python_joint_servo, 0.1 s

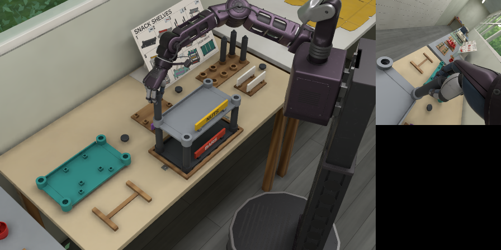R joints 111 -1 -114 63 -46 44 156, 542 167 284, 2 0 -100, 28 96 1, 20, tips 14 23 104, 20 55 105, 6 55 105, -9 36 47, -19 35 43. Torso joints 686. Base. Camera 29 1295 1405, 23 -66 -71, -94 -34 1
arm.servo_j([1.933, -0.012, -1.993, 1.108, -0.807, 0.763, 2.722])
arm.gripper.move(0.020)
arm.move_thumb(0.014, 0.023, 0.104)
arm.move_index(0.020, 0.055, 0.105)
arm.move_middle(0.006, 0.055, 0.105)
arm.move_ring(-0.009, 0.036, 0.047)
arm.move_little(-0.019, 0.035, 0.043)
torso.move(0.686)
base.move(0.000, 0.000, 0.000)

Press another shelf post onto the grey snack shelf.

arm.servo_j([1.926, -0.015, -1.996, 1.107, -0.808, 0.767, 2.719])
arm.gripper.move(0.005)
arm.move_thumb(0.017, 0.053, 0.092)
arm.move_index(0.018, 0.039, 0.099)
arm.move_middle(0.005, 0.041, 0.099)
arm.move_ring(-0.009, 0.035, 0.047)
arm.move_little(-0.018, 0.035, 0.043)
